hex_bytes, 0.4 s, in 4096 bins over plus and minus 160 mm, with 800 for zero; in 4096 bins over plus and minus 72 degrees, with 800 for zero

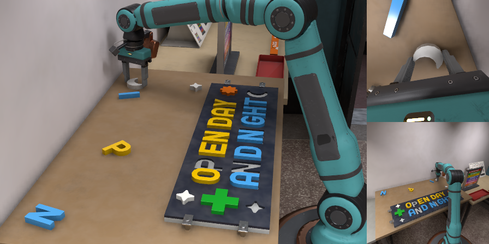R -170 697 1619, 0 100 0, -85 0 53, 65. Base. Camera 718, 0 47 88, 100 0 0

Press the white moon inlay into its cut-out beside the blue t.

7ED7B06638058027F27E9800800800
